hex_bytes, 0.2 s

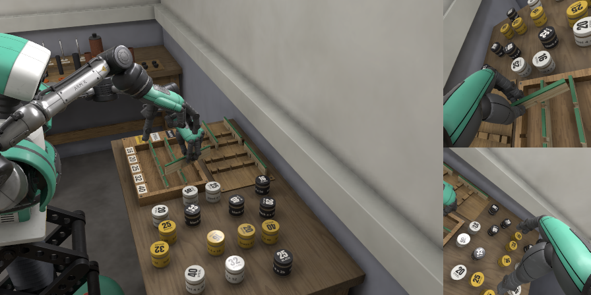R -128 453 786, 0 100 0, 94 0 34, 96, tips 15 -12 123, 24 105 124, 6 106 125, -10 40 67, -22 39 60. L -114 687 1025, 0 100 1, -73 -1 69, 1, tips 15 -38 125, 25 -53 126, 7 -56 125, -10 -43 56, -22 -42 50. Base. Camera 1642, 0 54 84, 100 1 0

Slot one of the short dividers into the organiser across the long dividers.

80080080080080080000080080080080080080080080080080080080080080080094C86F7FE800800ACFFFF800800800800800800800800800800800800800800800800800800
